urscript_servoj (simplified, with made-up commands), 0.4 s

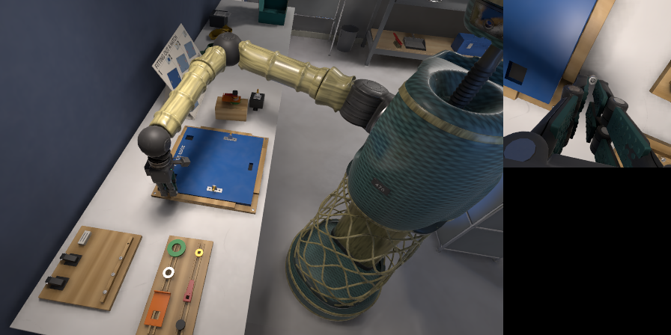R joints 101 68 74 104 -87 -83 -109, 708 -438 99, 1 0 -100, 57 82 1, 10. Torso joints 674. Base. Camera 828 136 873, -41 -49 -77, -81 59 5
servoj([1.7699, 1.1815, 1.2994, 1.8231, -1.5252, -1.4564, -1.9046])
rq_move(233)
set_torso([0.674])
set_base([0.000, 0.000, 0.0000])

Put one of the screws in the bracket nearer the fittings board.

servoj([1.8324, 1.3970, 1.2593, 2.0570, -1.5581, -1.4951, -1.9701])
rq_move(255)
set_torso([0.672])
set_base([0.000, 0.000, -0.0001])
